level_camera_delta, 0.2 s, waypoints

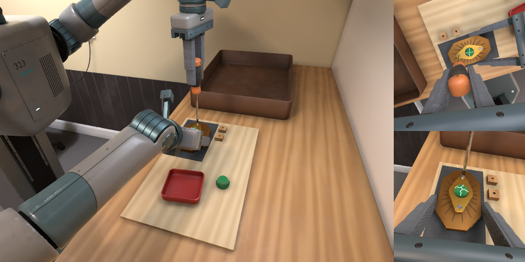R -28 427 561, 24 63 74, 95 0 -31, 88. L -11 262 624, 0 100 0, -48 1 -88, 33. Base. Camera 1256, -1 58 81, 100 2 0

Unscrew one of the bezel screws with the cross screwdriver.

R500499501501500499490 L502500502500620501467 B499499500
